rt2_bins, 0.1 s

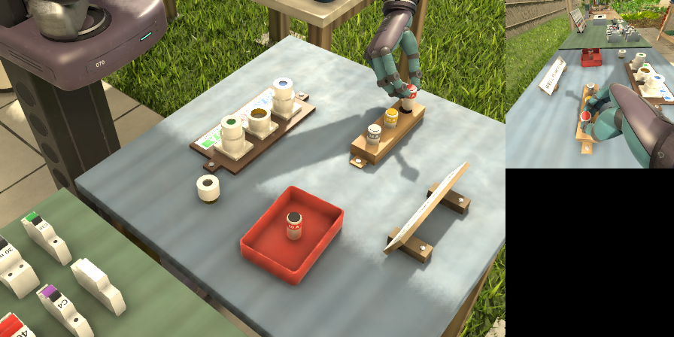R 655 258 71, 60 -17 -78, -28 -96 0, 15, tips 15 31 124, 24 62 125, 7 61 126, -10 40 60, -21 40 54. Camera 937 -513 659, -46 54 -71, 79 62 -5

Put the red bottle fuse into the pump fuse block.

0 128 128 130 128 128 128 255 128 130 127 128 126 127 128 127 127 128 128 128 128 128 128
